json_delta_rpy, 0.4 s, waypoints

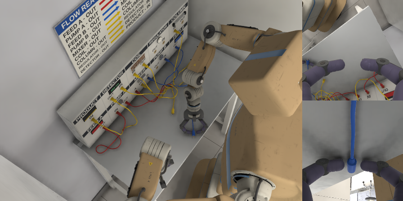R 267 -105 1, -16 43 -89, -93 -36 0, 22, tips 0 -20 130, 0 19 130. L 334 180 231, 9 -11 -99, 77 64 0, 22, tips 0 20 130, 0 -19 131. Base. Camera 134 492 1390, 25 -44 -86, -93 -35 -9

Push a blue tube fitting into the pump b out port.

{"right": {"position": {"x": 0.3, "y": -0.1, "z": -0.2}, "rotation": {"roll": 0.0, "pitch": -0.1, "yaw": -0.1}, "grip": 0.09, "thumb": {"thumb_x": 0.0, "thumb_y": 6.0, "thumb_z": 0.0}, "index": {"index_x": 0.0, "index_y": -5.0, "index_z": 0.0}}, "left": {"position": {"x": 0.1, "y": 0.0, "z": -0.1}, "thumb": {"thumb_x": 0.0, "thumb_y": 0.6, "thumb_z": 0.2}, "index": {"index_x": 0.0, "index_y": 0.2, "index_z": -0.1}}}
